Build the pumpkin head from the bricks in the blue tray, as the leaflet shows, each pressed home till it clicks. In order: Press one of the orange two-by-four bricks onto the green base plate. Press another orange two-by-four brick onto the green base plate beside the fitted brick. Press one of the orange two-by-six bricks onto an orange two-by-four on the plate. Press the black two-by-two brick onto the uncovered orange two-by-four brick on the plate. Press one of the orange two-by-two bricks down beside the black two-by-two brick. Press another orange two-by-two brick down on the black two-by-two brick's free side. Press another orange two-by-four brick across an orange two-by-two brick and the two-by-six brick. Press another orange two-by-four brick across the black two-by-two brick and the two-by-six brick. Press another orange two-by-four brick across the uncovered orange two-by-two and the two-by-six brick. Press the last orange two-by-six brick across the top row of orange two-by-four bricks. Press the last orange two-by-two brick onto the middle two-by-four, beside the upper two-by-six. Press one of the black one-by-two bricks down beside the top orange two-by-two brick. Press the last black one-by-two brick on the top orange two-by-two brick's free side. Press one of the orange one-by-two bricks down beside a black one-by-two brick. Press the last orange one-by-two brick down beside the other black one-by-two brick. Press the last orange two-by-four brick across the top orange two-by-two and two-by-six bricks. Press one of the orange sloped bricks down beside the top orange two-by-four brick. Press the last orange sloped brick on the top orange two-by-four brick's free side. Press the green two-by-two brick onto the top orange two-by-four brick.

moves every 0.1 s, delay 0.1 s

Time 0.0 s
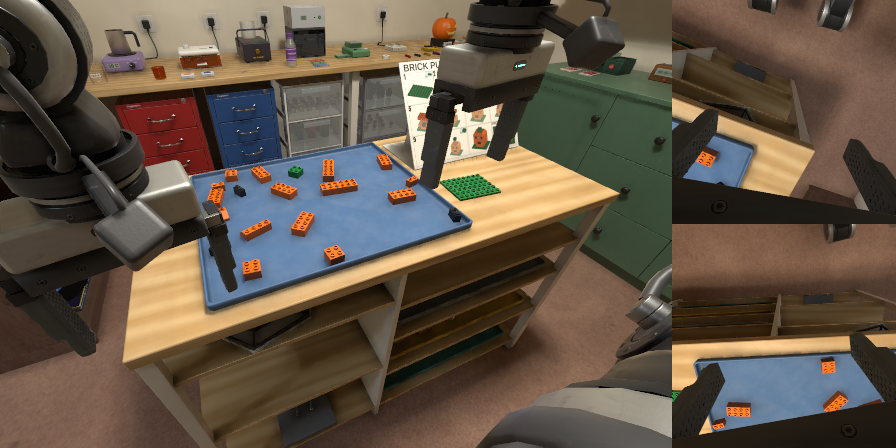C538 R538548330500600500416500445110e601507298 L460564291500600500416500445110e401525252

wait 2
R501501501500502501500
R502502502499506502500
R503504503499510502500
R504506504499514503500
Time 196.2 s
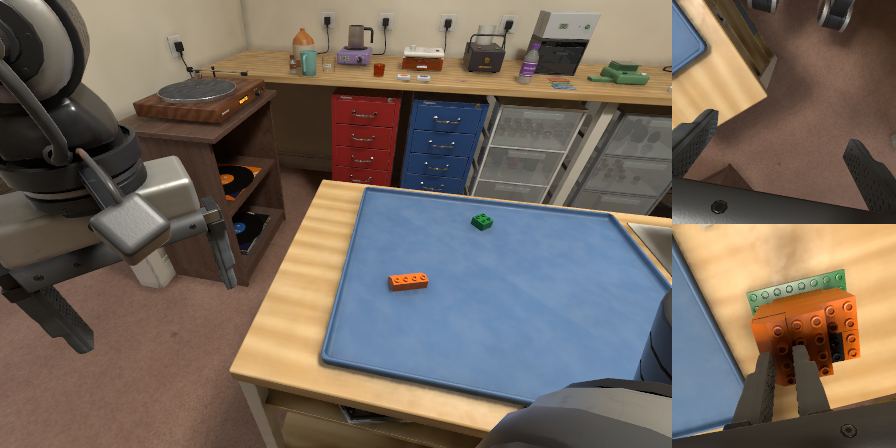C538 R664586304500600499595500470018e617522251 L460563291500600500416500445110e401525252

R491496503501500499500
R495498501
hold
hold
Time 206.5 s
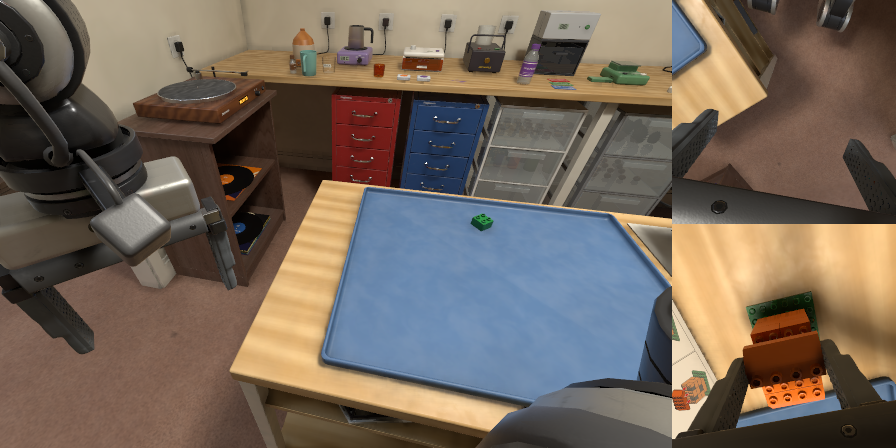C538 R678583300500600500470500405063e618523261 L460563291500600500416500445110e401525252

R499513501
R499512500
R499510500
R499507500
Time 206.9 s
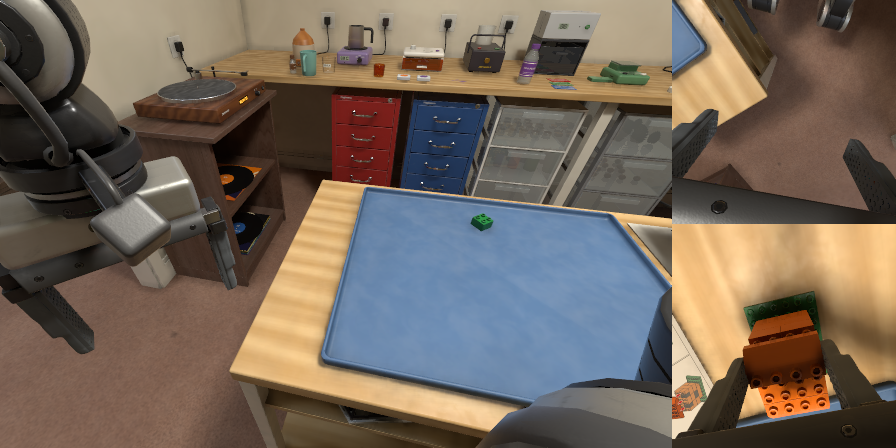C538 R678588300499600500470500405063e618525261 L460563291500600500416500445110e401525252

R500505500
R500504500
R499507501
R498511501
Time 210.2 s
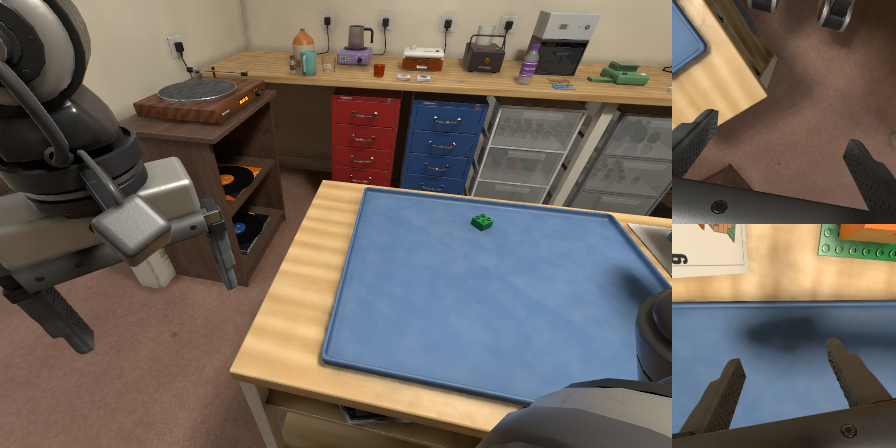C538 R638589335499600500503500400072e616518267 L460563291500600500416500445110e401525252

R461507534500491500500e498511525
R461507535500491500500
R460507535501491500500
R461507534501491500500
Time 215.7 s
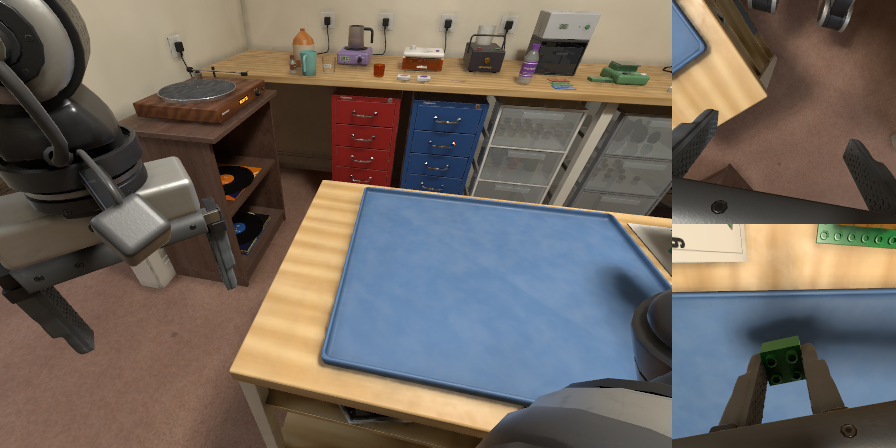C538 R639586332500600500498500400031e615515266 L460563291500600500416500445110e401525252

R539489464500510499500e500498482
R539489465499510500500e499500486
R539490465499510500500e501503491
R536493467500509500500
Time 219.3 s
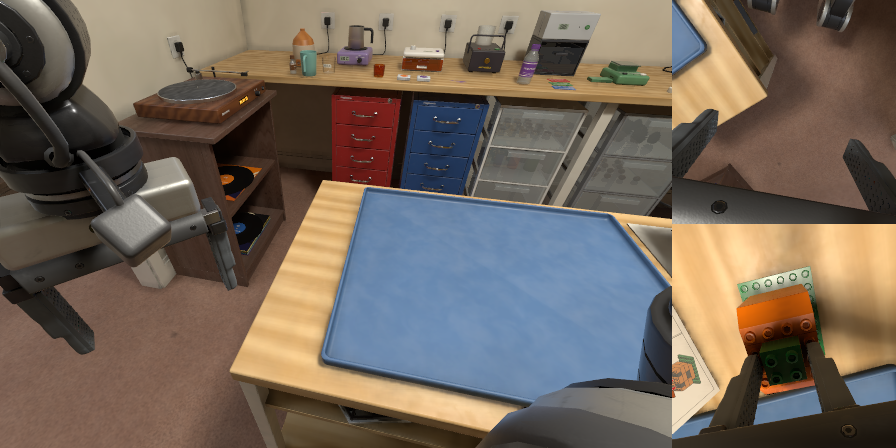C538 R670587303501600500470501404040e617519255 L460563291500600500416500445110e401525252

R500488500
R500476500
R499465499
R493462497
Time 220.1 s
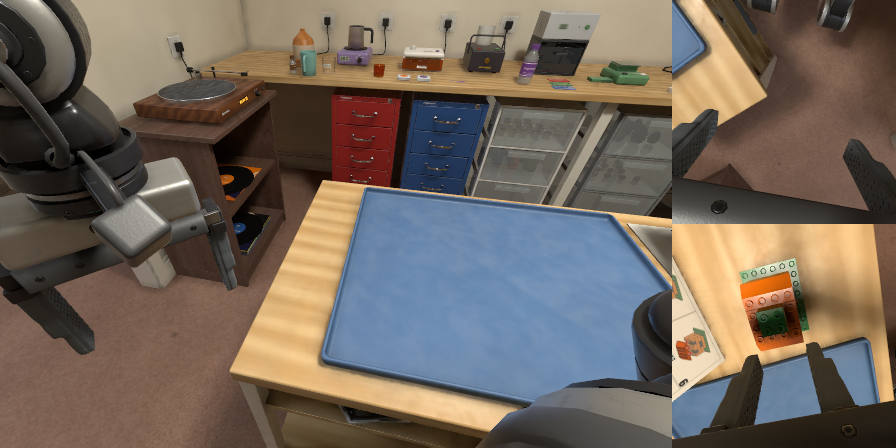C538 R664566301500600500470500404040e613508250 L460563291500600500416500445110e401525252

R482487493e494493485
R491494497
hold
hold
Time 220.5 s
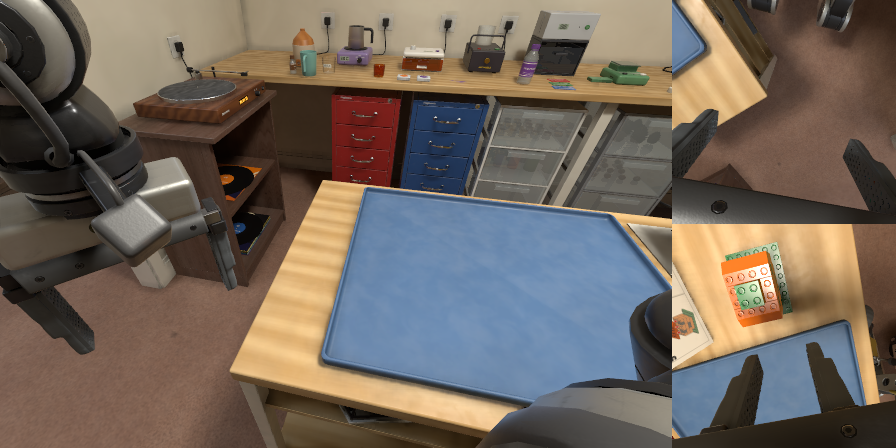C538 R656560298500600500470500404040e609503243 L460563291500600500416500445110e401525252

hold
hold
hold
hold
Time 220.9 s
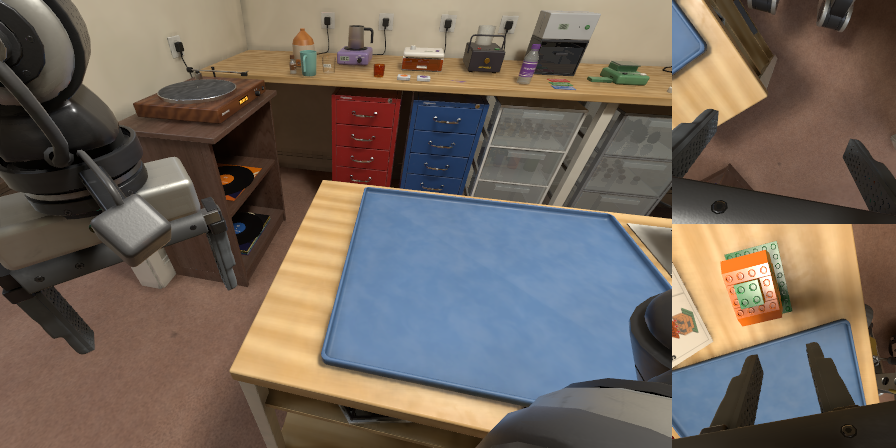C538 R656560298500600500470500404040e609503243 L460563291500600500416500445110e401525252

hold
hold
hold
hold
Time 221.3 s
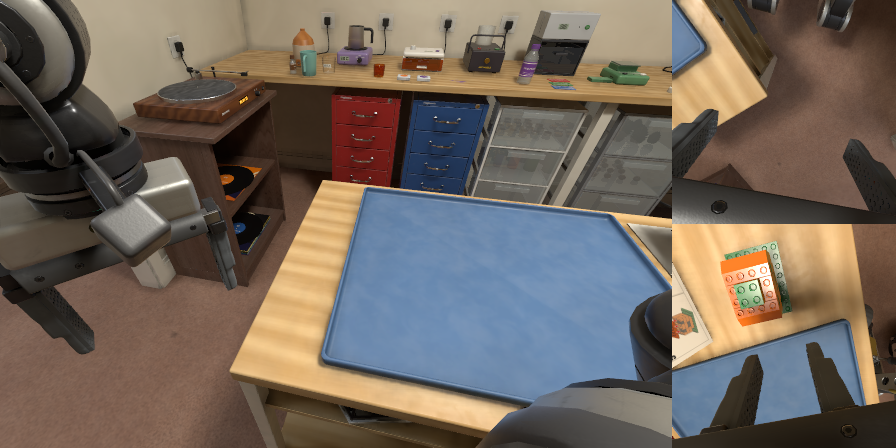C538 R656560298500600500470500404040e609503243 L460563291500600500416500445110e401525252

done
